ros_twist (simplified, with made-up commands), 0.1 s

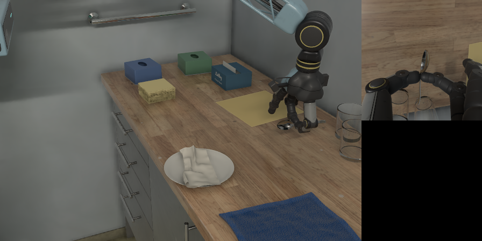R 899 -259 78, 0 11 -99, 6 99 11, 0, tips 0 -15 157, 30 100 174, 0 7 159, -30 100 174. Camera 293 -1194 638, 25 86 -45, 96 -29 -2

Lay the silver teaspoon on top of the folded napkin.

twist: {linear: {x: -0.198, y: -0.029, z: 0.037}, angular: {x: 0.06, y: -0.02, z: 0.95}}
gripper: {position: 0.000}
thumb: {thumb_x: 0.000, thumb_y: 0.000, thumb_z: 0.000}
index: {index_x: 0.000, index_y: 0.000, index_z: 0.000}
middle: {middle_x: 0.000, middle_y: 0.000, middle_z: 0.000}
ring: {ring_x: 0.000, ring_y: 0.000, ring_z: 0.000}
